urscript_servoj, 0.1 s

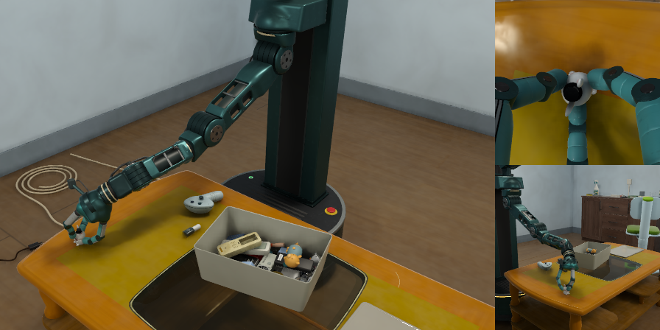R joints 3 58 29 -48 -35 -146, 769 -146 32, 25 -43 -87, -90 22 -37, 23, tips 0 -19 152, 16 9 152, -19 11 151. Torso joints 221. Camera 1376 888 905, -69 -52 -50, -61 79 2
servoj([0.0546, 1.0110, 0.5072, -0.8398, -0.6078, -2.5559])
rq_move(215)
set_thumb([0.000, -0.019, 0.152])
set_index([0.016, 0.009, 0.152])
set_middle([-0.019, 0.011, 0.151])
set_torso([0.221])

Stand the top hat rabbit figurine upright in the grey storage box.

servoj([0.0547, 1.0116, 0.5042, -0.8425, -0.6062, -2.5531])
rq_move(241)
set_thumb([0.000, -0.009, 0.148])
set_index([0.003, 0.002, 0.146])
set_middle([-0.008, 0.004, 0.146])
